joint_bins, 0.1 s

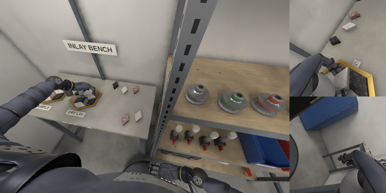R joints -7 49 -62 113 -109 23 82, 189 -60 708, 34 34 -88, -38 90 20, 96, tips 15 -12 123, 21 106 124, 4 106 125, -13 107 122, -28 104 102. L joints 12 69 -20 81 96 -49 -43, 503 491 862, 1 -1 -100, -86 50 -2, 38, tips 15 -20 124, 23 -72 126, 6 -72 125, -10 -43 56, -22 -42 51. Torso joints 736. Base. Camera 124 15 1440, 61 12 -79, 20 -98 0

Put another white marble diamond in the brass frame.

128 128 128 128 128 128 128 255 128 128 128 128 128 128 128 128 128 128 128 128 128 128 128 128 128 128 128 128 128 128 101 128 130 128 128 126 128 128 126 128 128 128 128 128 128 128 128 128 128 128
